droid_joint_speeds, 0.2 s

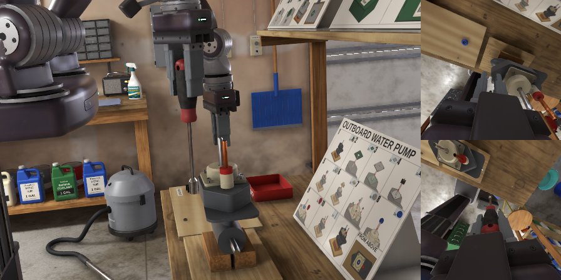R joints 23 -2 23 116 -1 44 -58, 331 -306 432, -1 0 -100, 58 -82 -1, 32. L joints -28 37 23 91 -1 29 39, 427 -5 265, 0 0 -100, 19 -98 0, 19. Torso joints 993. Base. Camera 267 -1110 533, 12 97 -23, 99 -14 -7

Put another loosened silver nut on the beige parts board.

[0.00, 0.00, 0.00, 0.00, 0.00, 0.00, 0.00, 0.76, -0.27, 0.44, -0.29, -0.64, 0.00, 0.50, 0.55, 0.80, 0.000, 0.000, 0.000, 0.00]
